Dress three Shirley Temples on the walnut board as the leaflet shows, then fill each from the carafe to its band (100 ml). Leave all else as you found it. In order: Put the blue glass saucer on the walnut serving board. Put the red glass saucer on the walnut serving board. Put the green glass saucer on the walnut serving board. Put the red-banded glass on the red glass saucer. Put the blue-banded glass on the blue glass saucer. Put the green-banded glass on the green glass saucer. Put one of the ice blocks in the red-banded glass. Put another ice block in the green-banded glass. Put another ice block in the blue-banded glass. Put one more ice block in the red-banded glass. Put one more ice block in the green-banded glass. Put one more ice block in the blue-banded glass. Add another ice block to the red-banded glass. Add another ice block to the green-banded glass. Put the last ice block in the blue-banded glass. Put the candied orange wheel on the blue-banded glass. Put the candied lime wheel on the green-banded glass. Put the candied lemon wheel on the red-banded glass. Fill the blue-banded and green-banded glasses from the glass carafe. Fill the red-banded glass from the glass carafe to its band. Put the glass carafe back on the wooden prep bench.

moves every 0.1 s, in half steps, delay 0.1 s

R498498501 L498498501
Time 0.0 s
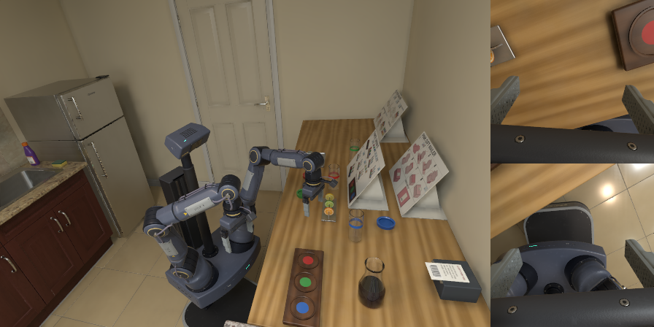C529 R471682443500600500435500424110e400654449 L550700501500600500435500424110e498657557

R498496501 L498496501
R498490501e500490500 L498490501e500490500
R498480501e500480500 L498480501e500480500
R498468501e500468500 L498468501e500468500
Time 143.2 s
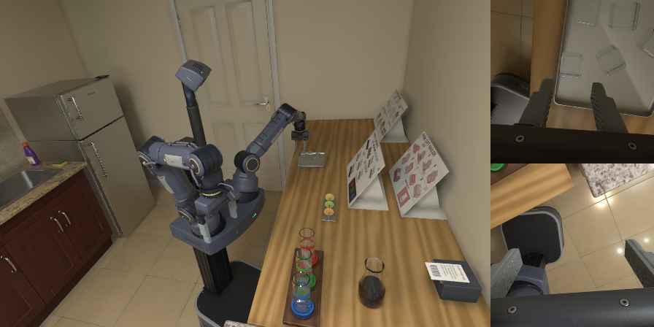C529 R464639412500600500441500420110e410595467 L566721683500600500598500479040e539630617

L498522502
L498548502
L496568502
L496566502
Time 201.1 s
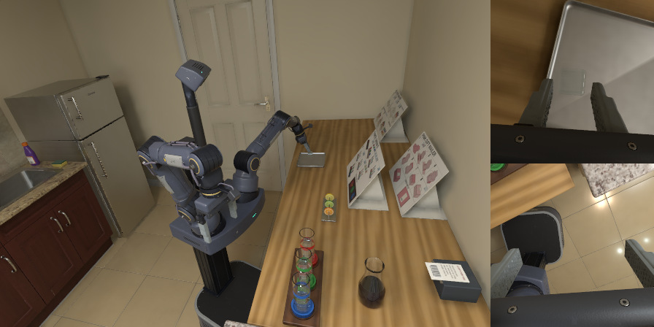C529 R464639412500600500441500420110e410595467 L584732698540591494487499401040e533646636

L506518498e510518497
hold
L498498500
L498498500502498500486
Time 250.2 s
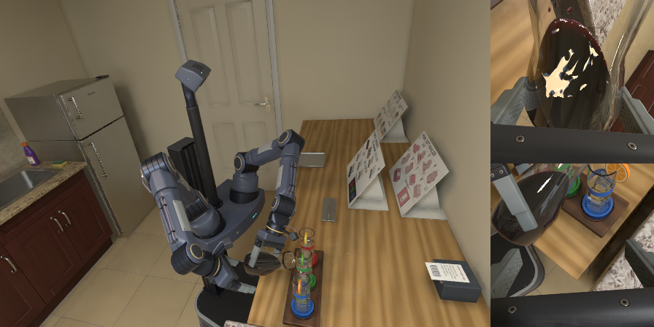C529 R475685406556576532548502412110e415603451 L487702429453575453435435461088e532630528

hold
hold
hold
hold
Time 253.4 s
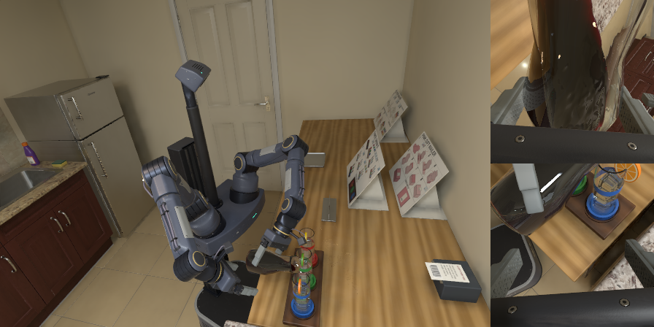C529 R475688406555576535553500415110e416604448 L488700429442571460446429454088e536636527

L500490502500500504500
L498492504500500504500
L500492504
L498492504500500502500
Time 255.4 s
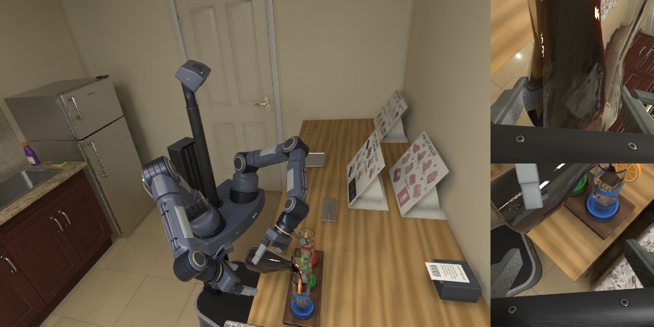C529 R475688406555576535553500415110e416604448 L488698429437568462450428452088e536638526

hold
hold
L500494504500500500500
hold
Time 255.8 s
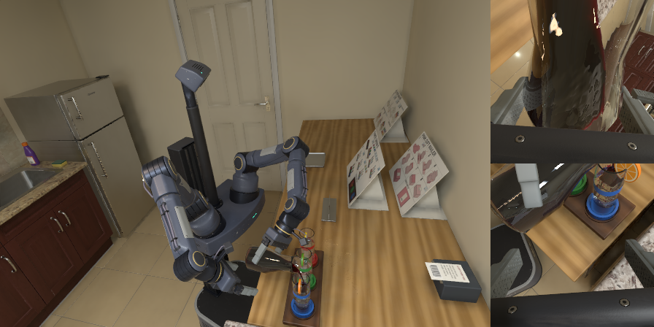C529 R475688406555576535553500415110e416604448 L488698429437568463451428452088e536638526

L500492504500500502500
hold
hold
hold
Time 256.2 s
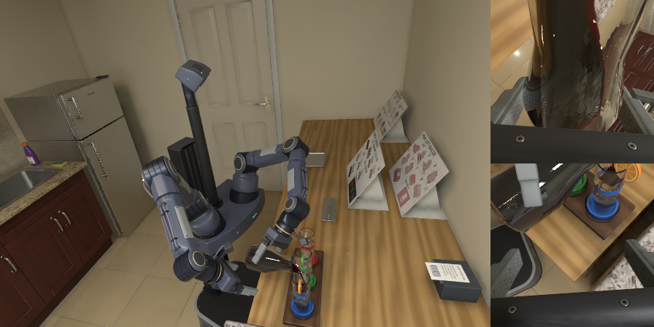C529 R475688406555576535553500415110e416604448 L488697429436568463452427451088e536638526

hold
hold
hold
L500494504500500500500
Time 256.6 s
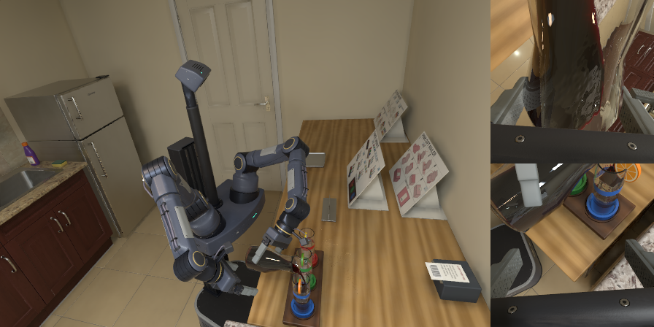C529 R475688406555576535553500415110e416604448 L488697429436568463452427451088e536638526

hold
hold
L500494502500500502500
hold
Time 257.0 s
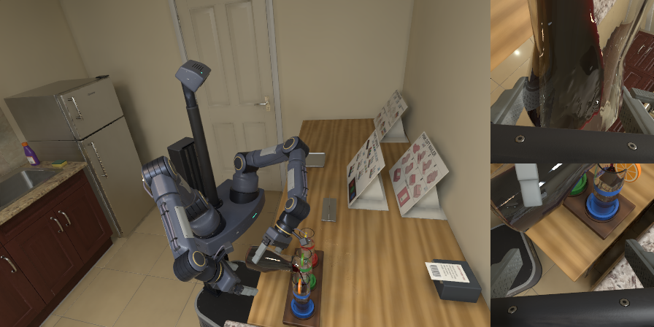C529 R475688406555576535553500415110e416604448 L488697429436568463451428451088e536638526

L500494504
hold
hold
hold
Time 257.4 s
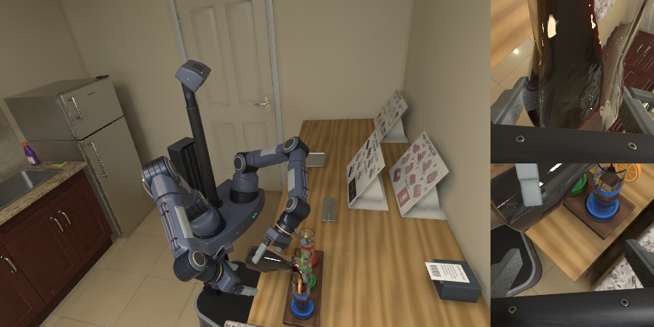C529 R475688406555576535553500415110e416604448 L488697429436567463452427451088e536638526

hold
hold
hold
hold
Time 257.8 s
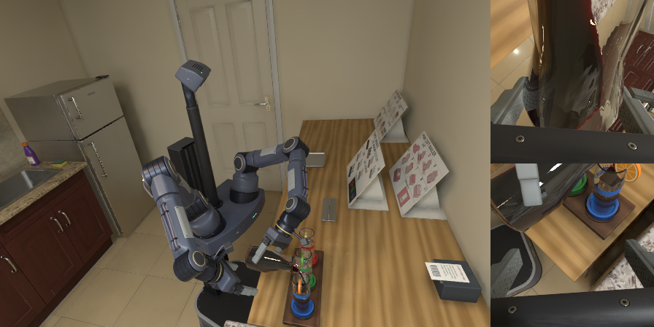C529 R475688406555576535553500415110e416604448 L488697429436567463452427451088e536638526

hold
hold
hold
hold
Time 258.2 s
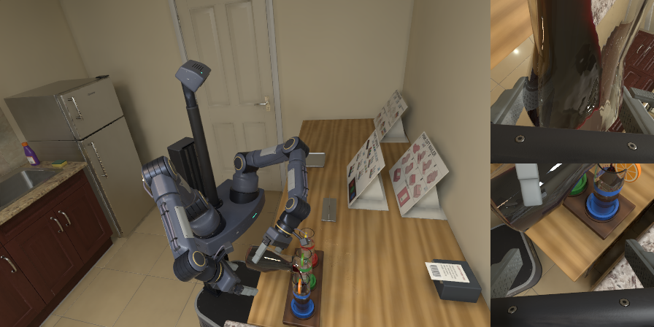C529 R475688406555576535553500415110e416604448 L488697429436567463452427451088e536638526

hold
hold
hold
hold
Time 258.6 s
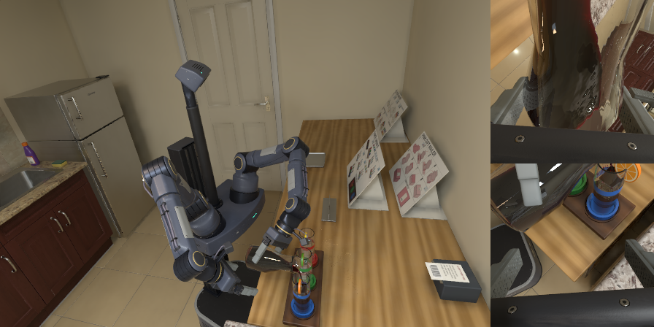C529 R475688406555576535553500415110e416604448 L488697429436567463452427451088e536638526

hold
hold
hold
hold
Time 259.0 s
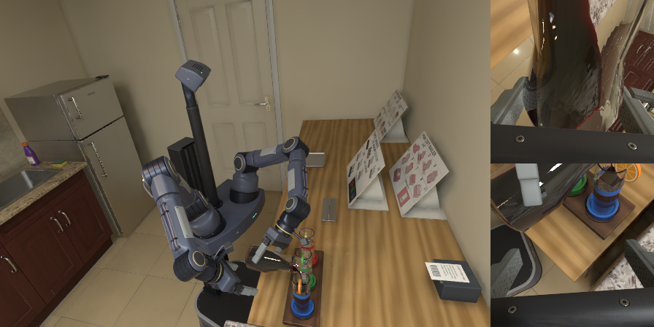C529 R475688406555576535553500415110e416604448 L488697429436567463452427451088e536638526

hold
hold
hold
hold
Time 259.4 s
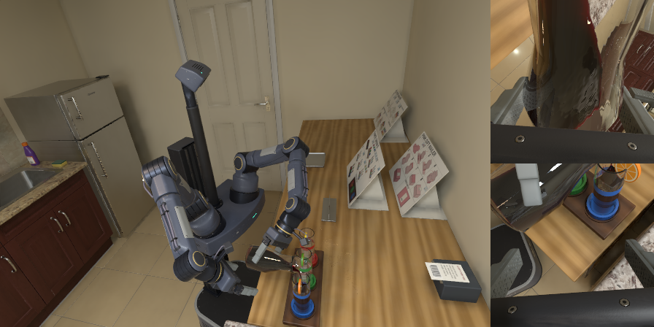C529 R475688406555576535553500415110e416604448 L488697429436567463452427451088e536638526

hold
L500498502498500498500
L500502502496500494500
L500506504496500492500
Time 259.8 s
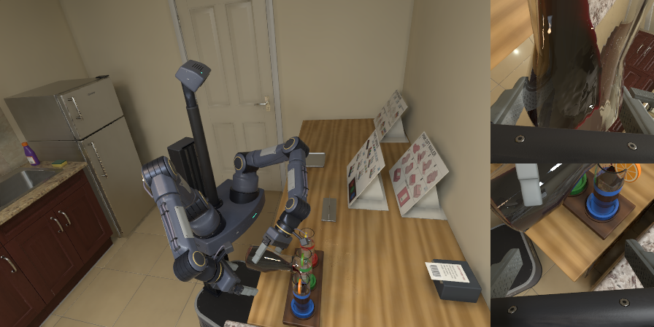C529 R475688406555576535553500415110e416604448 L488697429436567463452427451088e536638526

L500506504496500492500
L500504504496500494500
L500502506496500494500
L503496516
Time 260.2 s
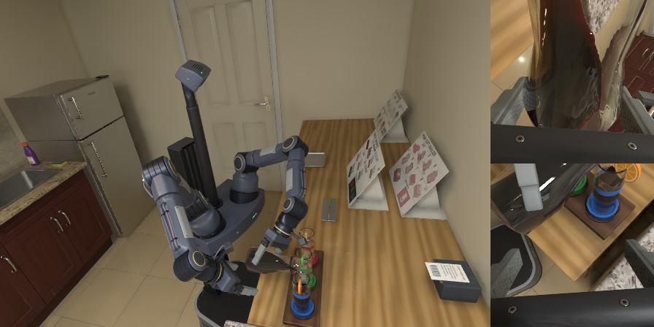C529 R475688406555576535553500415110e416604448 L488699429440570461448429453088e536637526

L502490528
L504484540
L505484550
L509488558
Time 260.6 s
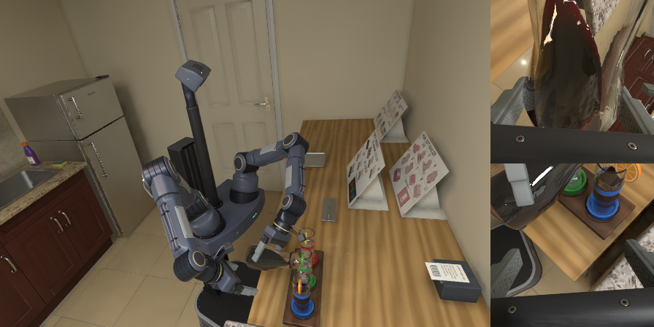C529 R475688406555576535553500415110e416604448 L489698433441570460447429454088e537634530

L512494561
L514496563
L516496561e523492549
L517500553
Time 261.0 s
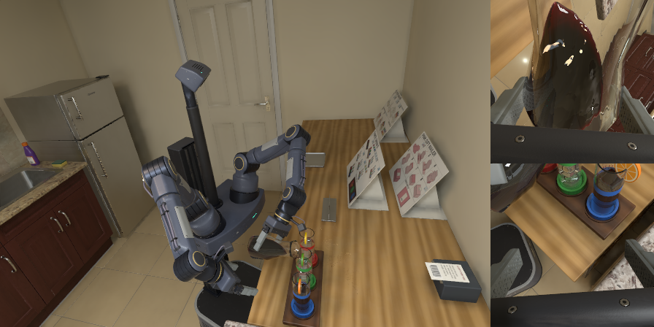C529 R475688406555576535553500415110e416604448 L491698445441570460447429454088e541630540

L519504549
L516506539
L512506529
L507500518500500502500
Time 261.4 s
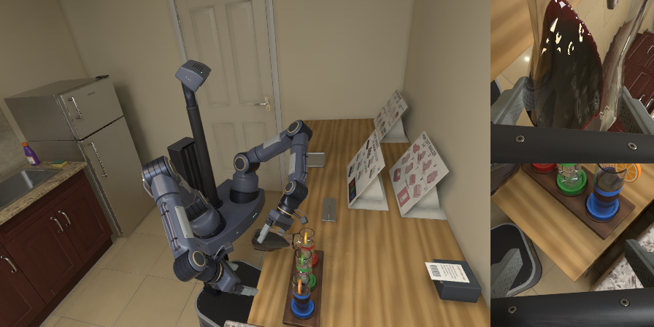C529 R475688406555576535553500415110e416604448 L495699454441570460447429454088e545629549

L502494508502500504500
L500488504502500506500
L498488502502500506500
L498486504502500506500
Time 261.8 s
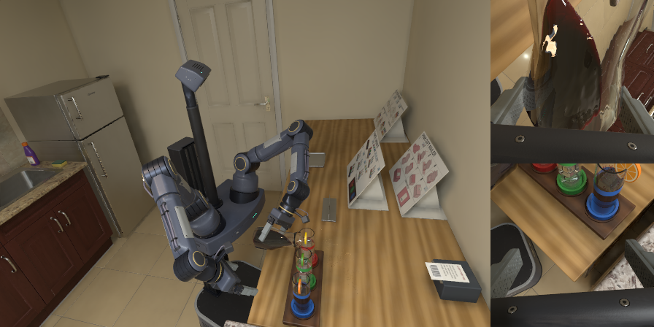C529 R475688406555576535553500415110e416604448 L495699456439569461449428453088e546629550

L500486504504500506500
L500488504504500506500
L500490502502500506500
L498492502
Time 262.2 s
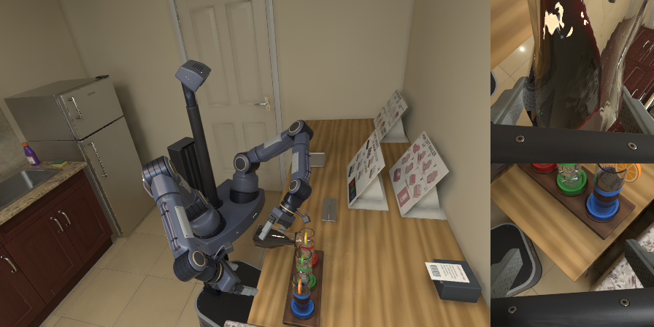C529 R475688406555576535553500415110e416604448 L495697456436568463452428451088e546630550

L500492504500500504500
L498490504
L500492502500500502500
L500492502500500502500
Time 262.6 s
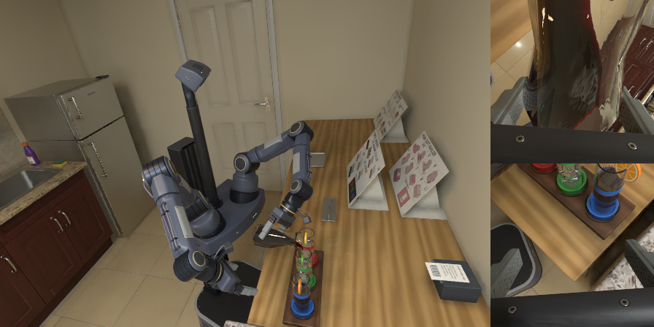C529 R475688406555576535553500415110e416604448 L495696456434566464454427450088e547631550

L500494504502500502500
L500494504
L498494504500500502500
L500492504
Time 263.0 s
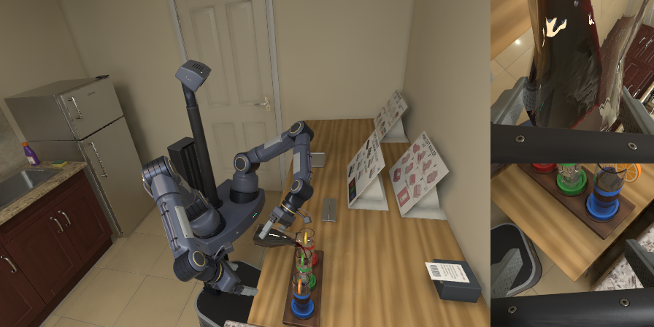C529 R475688406555576535553500415110e416604448 L495696456434566465454427449088e546631550

L500494504500500502500
L500494502
L500494502
L500494502500500502500
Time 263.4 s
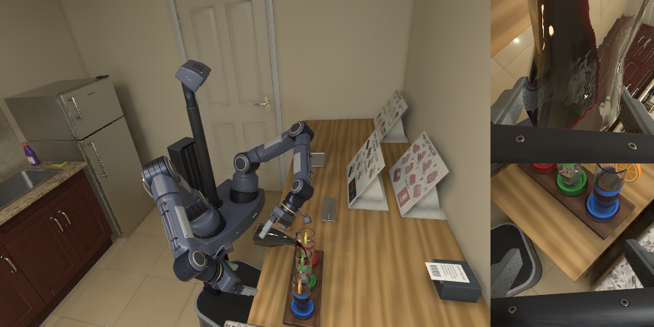C529 R475688406555576535553500415110e416604448 L495695456433565465455427449088e547631550

L500494504
L500494504
hold
L500494504500500502500
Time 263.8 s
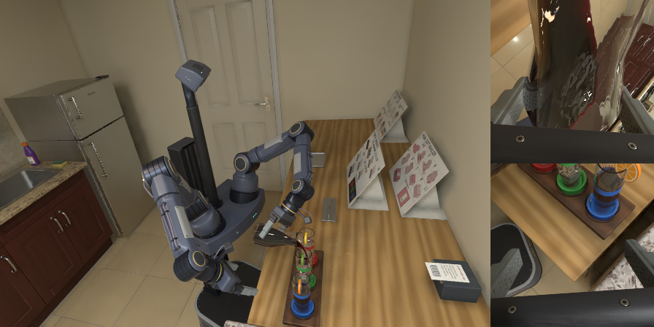C529 R475688406555576535553500415110e416604448 L495695456432565465456427448088e547631550

L500494504
hold
L500494502
L500494502500500502500
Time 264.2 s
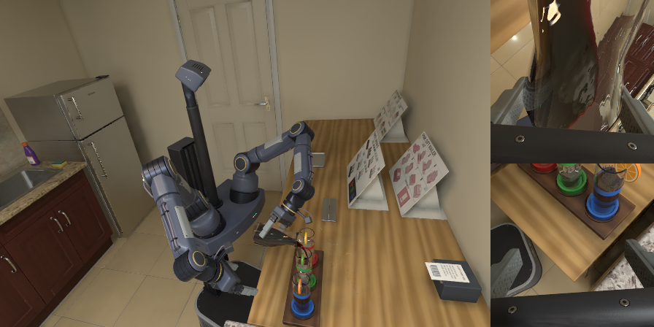C529 R475688406555576535553500415110e416604448 L495695456432565466457426448088e547631550

hold
hold
L498494504500500500500
hold
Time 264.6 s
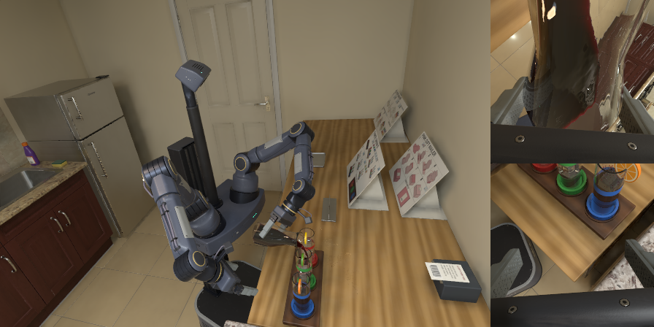C529 R475688406555576535553500415110e416604448 L495694456431564466457426448088e547632550

L500494504500500502500
hold
hold
L500494504500500500500
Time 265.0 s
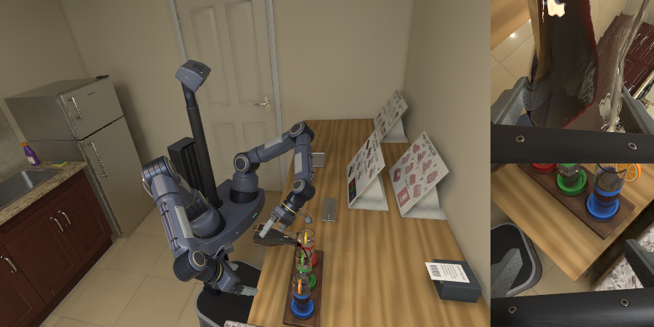C529 R475688406555576535553500415110e416604448 L495694456431564466458426447088e547632550

hold
hold
hold
hold
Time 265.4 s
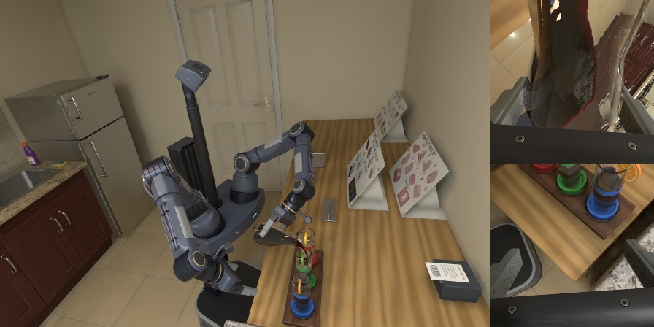C529 R475688406555576535553500415110e416604448 L495694456431564466458426447088e547632550

hold
hold
hold
hold
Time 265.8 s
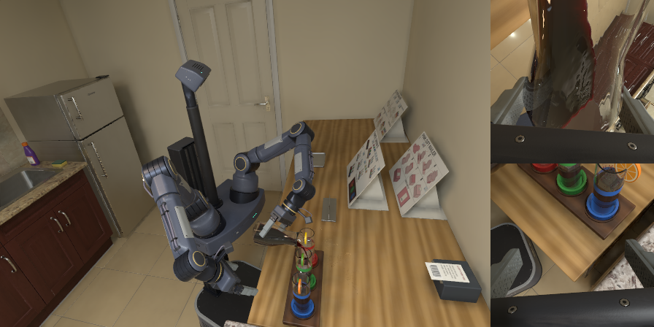C529 R475688406555576535553500415110e416604448 L495694456431564466458426447088e547632550

hold
hold
hold
hold
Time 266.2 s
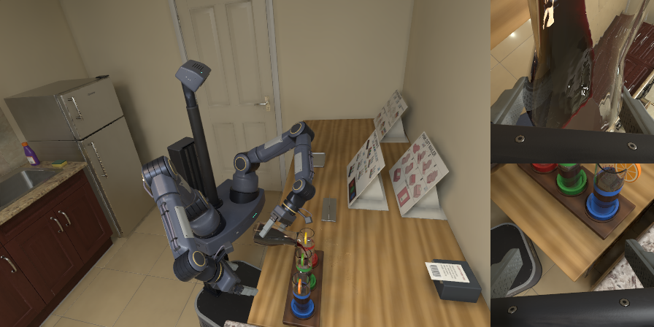C529 R475688406555576535553500415110e416604448 L495694456431564466458426447088e547632550

hold
hold
hold
hold
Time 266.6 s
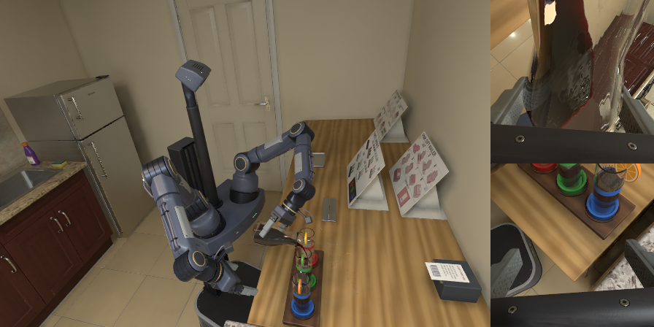C529 R475688406555576535553500415110e416604448 L495694456431564466458426447088e547632550

hold
hold
hold
hold
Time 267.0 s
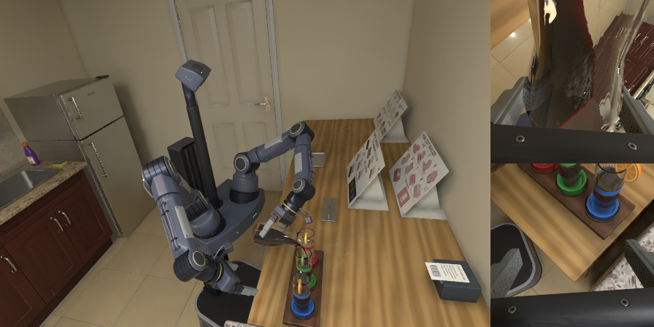C529 R475688406555576535553500415110e416604448 L495694456431564466458426447088e547632550

hold
hold
hold
hold
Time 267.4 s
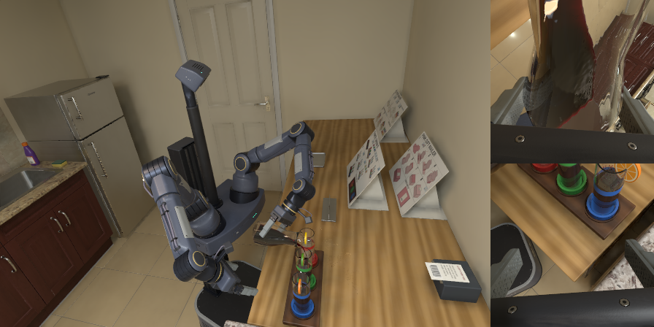C529 R475688406555576535553500415110e416604448 L495694456431564466458426447088e547632550

hold
hold
hold
hold
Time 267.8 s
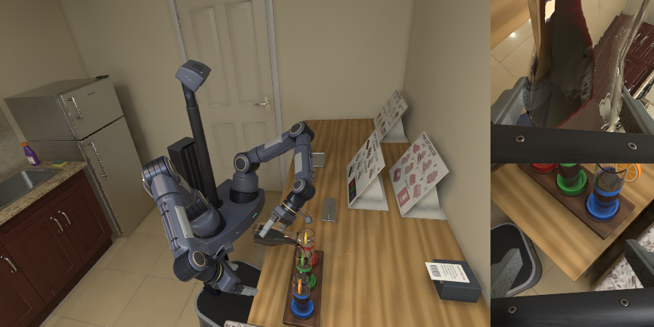C529 R475688406555576535553500415110e416604448 L495694456431564466458426447088e547632550

hold
hold
hold
hold
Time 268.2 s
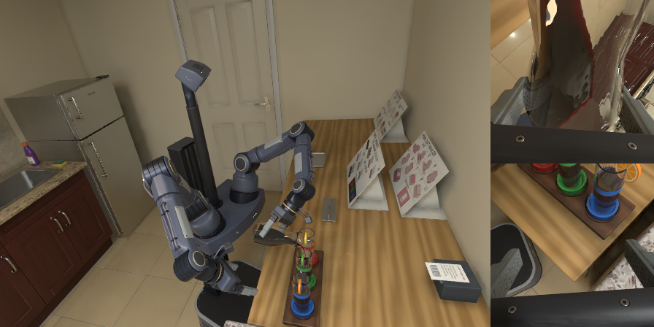C529 R475688406555576535553500415110e416604448 L495694456431564466458426447088e547632550

hold
L500498502
L498502502498500496500
L498506502496500492500
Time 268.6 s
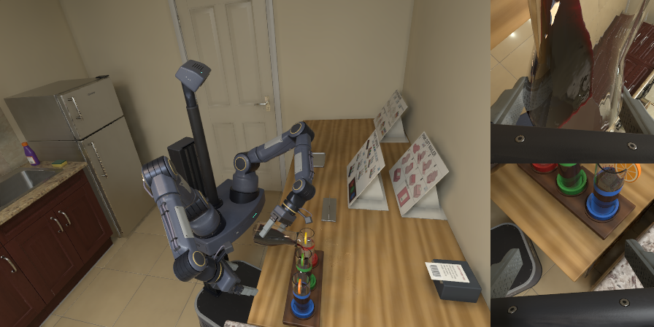C529 R475688406555576535553500415110e416604448 L495694456431564466458426447088e547632550

L500508504493500490500
L500506504496500492500
L502502506496500494500
L501494518
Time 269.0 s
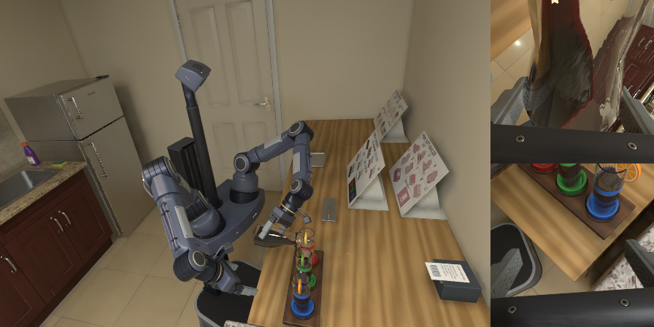C529 R475688406555576535553500415110e416604448 L495696456434566464454427449088e546630550

L504488534
L507486552
L512488561
L514492567
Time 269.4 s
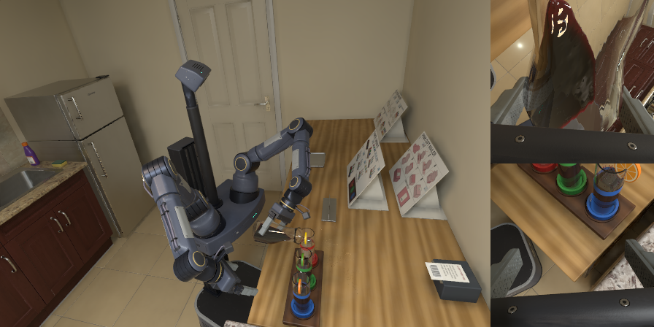C529 R475688406555576535553500415110e416604448 L496695462435567463453427450088e547628556

L518496569
L520500565
L521502561e507500554
L519506549
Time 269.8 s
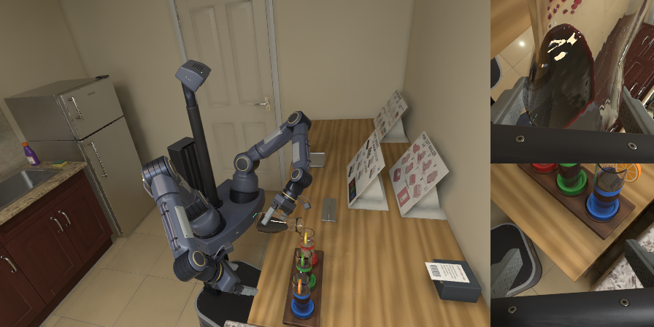C529 R475688406555576535553500415110e416604448 L500695475435567463453427450088e547625568

L518508537
L511504519500500502500
L502496508502500504500
L498490502504500506500
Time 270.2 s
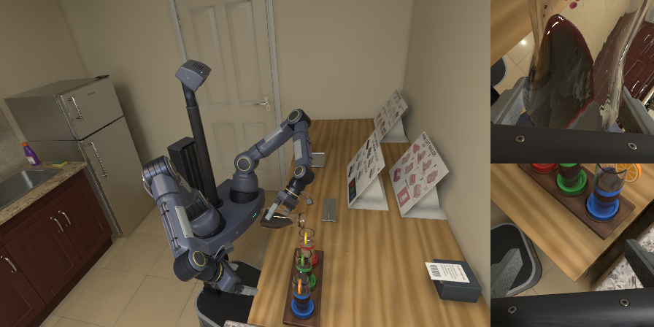C529 R475688406555576535553500415110e416604448 L503696482435567463453427450088e548625575

L498488502504500506500
L500486502502500506500
L500486502502500506500
L500488502502500506500
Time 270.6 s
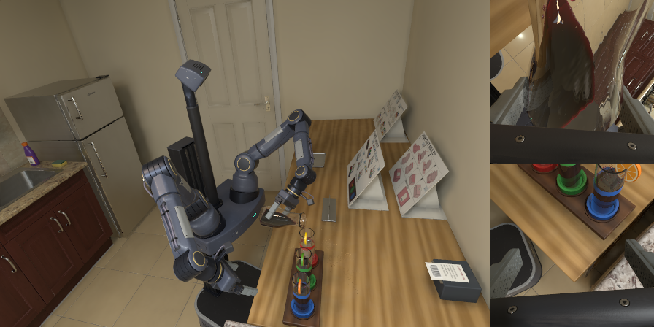C529 R475688406555576535553500415110e416604448 L503695482432565466456427448088e549626574

L498490502502500506500
L498492502502500504500
L500492502502500504500
hold
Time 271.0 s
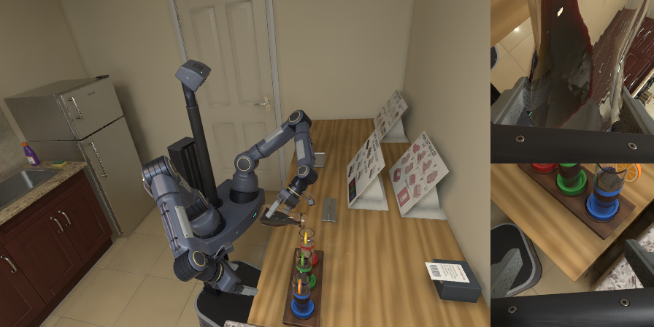C529 R475688406555576535553500415110e416604448 L503693482430563467459426447088e549626574

L500494504500500502500
L498494504500500502500
L498492502
L500494502500500502500
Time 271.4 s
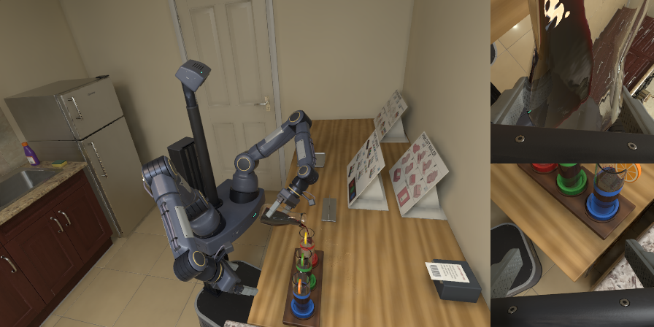C529 R475688406555576535553500415110e416604448 L503693482429562468460426446088e549627574

L500494502500500502500
hold
L500494502500500502500
hold
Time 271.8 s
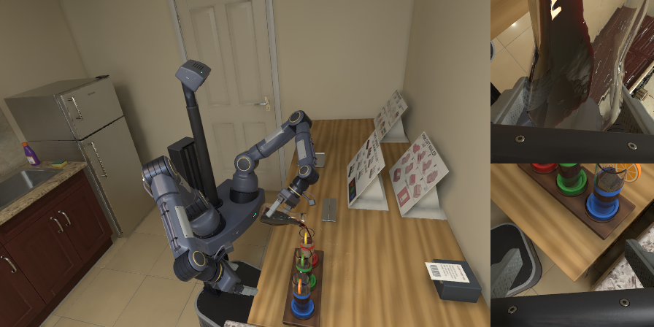C529 R475688406555576535553500415110e416604448 L503692482428562468461426446088e549627574

L500494502
L500494502502500502500
hold
hold
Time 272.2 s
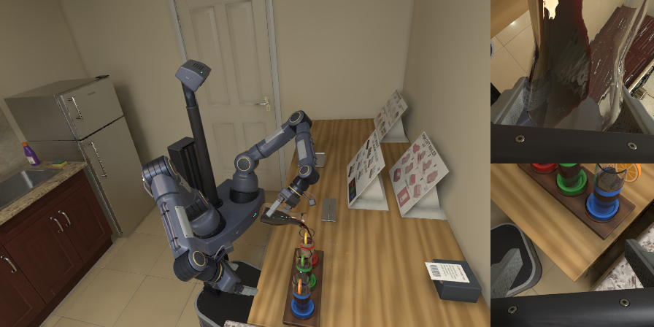C529 R475688406555576535553500415110e416604448 L503692482427561468462426445088e550627574

hold
L498494504
L498494504500500502500
L500494502
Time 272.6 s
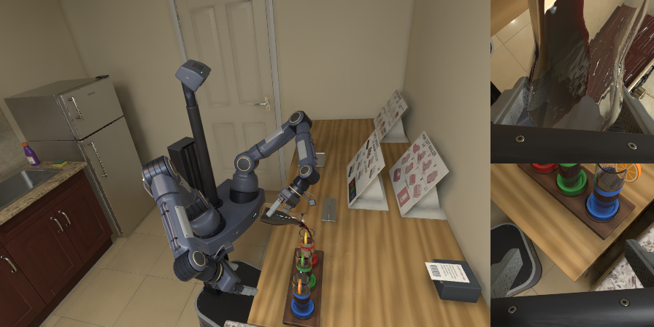C529 R475688406555576535553500415110e416604448 L503691482427561469462426444088e550627574

hold
hold
L498496504500500502500
L498494504
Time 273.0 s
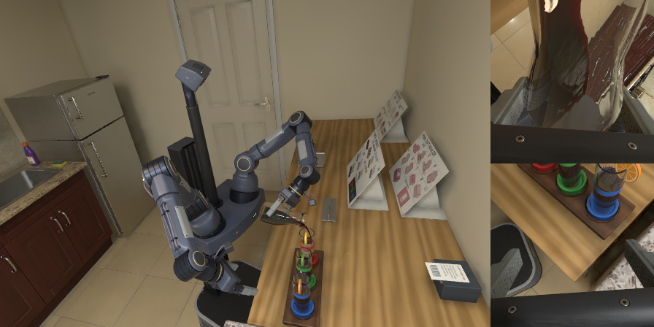C529 R475688406555576535553500415110e416604448 L503691482427560469463426444088e550627573

L500494502
L500494502500500502500
hold
hold
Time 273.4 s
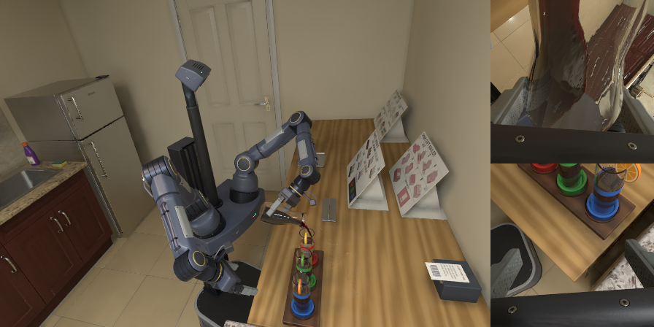C529 R475688406555576535553500415110e416604448 L503690482426559469464426444088e550627573

L500496502
L500494502502500502500
hold
hold
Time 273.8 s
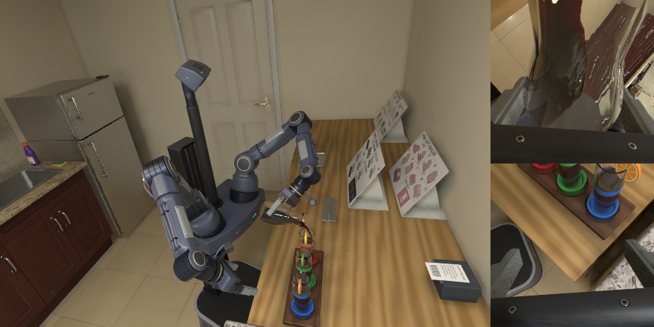C529 R475688406555576535553500415110e416604448 L503690482425559470464426443088e550628573

L500496502
hold
hold
L498496502500500502500
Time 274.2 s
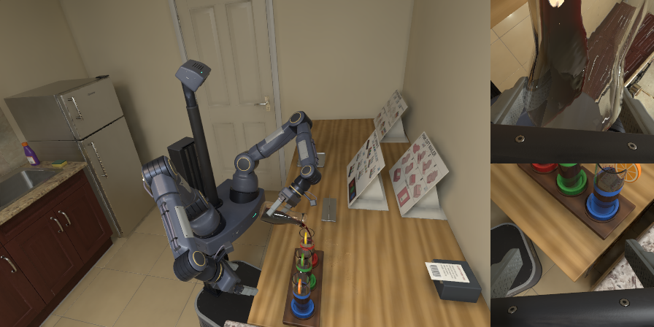C529 R475688406555576535553500415110e416604448 L503690482425559470465426443088e550628573

hold
hold
hold
hold
